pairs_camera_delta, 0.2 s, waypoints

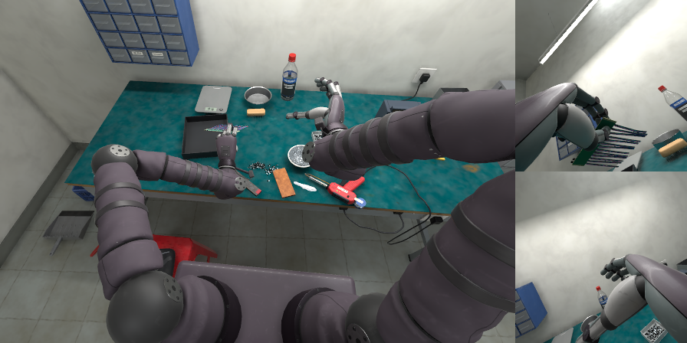R 135 -209 688, -57 -45 69, 66 -75 5, 114, tips 15 -24 137, 21 109 141, 4 109 141, -13 110 136, -28 111 118. L -97 -161 963, 1 -62 79, 0 79 62, 0, tips 14 -35 139, 24 -48 141, 6 -47 140, -9 -37 58, -23 -35 52. Camera 869, 0 -56 -83

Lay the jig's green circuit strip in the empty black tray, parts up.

R: position x=+0 y=+0 z=+0 | L: position x=-43 y=-39 z=+33 rotation rx=-1.1 ry=-6.5 rz=-9.5 thumb thumb_x=+0 thumb_y=-10 thumb_z=-3 index index_x=-1 index_y=+5 index_z=-2 middle middle_x=+0 middle_y=+4 middle_z=-2 ring ring_x=+0 ring_y=+0 ring_z=+0 little little_x=+0 little_y=+0 little_z=+0
